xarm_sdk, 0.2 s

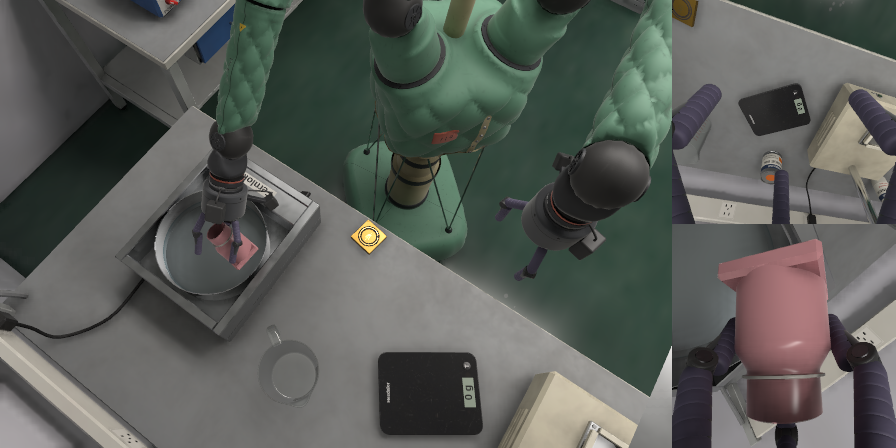R 406 -605 991, 55 -31 -77, 71 67 24, 67. L 556 -82 1189, 0 0 -100, 0 100 0, 102. Camera 738 -428 1902, -35 7 -93, 18 98 1
right.set_servo_cartesian([405.5, -604.6, 991.4, 163.0, 36.2, 123.0])
right.set_gripper_position(562)
left.set_servo_cartesian([555.6, -82.5, 1188.6, 179.9, -0.1, 180.0])
left.set_gripper_position(850)

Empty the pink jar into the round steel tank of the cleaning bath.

right.set_servo_cartesian([408.5, -601.3, 989.4, 150.6, 32.7, 116.2])
right.set_gripper_position(459)
left.set_servo_cartesian([555.5, -82.5, 1188.7, 179.9, -0.1, 180.0])
